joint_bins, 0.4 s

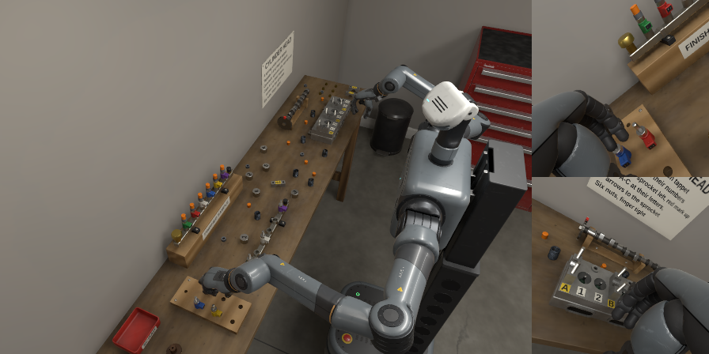R joints -46 55 57 118 -110 72 -169, 342 -522 161, 1 1 -100, 92 -40 0, 36, tips 17 21 123, 26 73 125, 6 73 124, -13 40 66. L joints -1 92 -12 111 69 -38 28, 562 449 114, 8 0 -100, -99 7 -8, 39, tips 17 -19 124, 26 -75 124, 6 -74 125, -13 -40 67. Torso joints 668. Base. Camera 211 963 1194, 26 -66 -71, -93 -36 0

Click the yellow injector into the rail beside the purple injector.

128 128 128 128 128 128 127 96 128 128 128 128 128 128 128 128 128 128 128 128 119 125 130 114 137 146 110 103 128 128 128 128 128 128 128 128 128 128 128 128 128 128 128 128
